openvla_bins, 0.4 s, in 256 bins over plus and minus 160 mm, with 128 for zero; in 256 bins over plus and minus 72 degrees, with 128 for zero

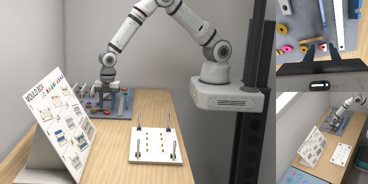R -143 67 1597, -4 96 26, 99 8 -14, 42. Base. Camera 537, 4 -96 -27

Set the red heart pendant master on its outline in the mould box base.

127 141 130 128 126 128 96 128 128 128
